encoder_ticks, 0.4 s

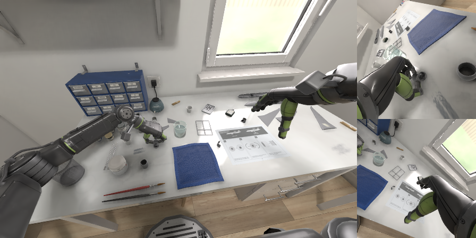R joints 71 89 -29 135 -87 94 -134, 328 -327 249, 0 0 -100, 100 0 0, 96, tips 15 -12 123, 21 106 124, 4 106 125, -13 107 122, -28 104 102. L joints 67 31 -70 88 94 -68 -43, 478 43 4, 1 1 -100, 3 100 1, 11, tips 17 -28 106, 18 -64 108, 7 -43 69, -10 -41 62, -21 -40 56. Torso joints 276. Base. Camera 103 -14 501, 73 -11 -68, -15 -99 0
2852,3055,1721,3581,1054,3122,519,96,15,-12,123,21,106,124,4,106,125,-13,107,122,-28,104,102,2805,2399,1248,3045,3112,1275,1555,11,17,-28,106,18,-64,108,7,-43,69,-10,-41,62,-21,-40,56,276,0,0,2048

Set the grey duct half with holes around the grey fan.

2852,3055,1721,3581,1054,3122,519,96,15,-12,123,21,106,124,4,106,125,-13,107,122,-28,104,102,2801,2397,1246,3041,3110,1279,1551,9,18,-29,105,18,-62,107,7,-43,70,-10,-41,62,-21,-40,56,276,0,0,2048
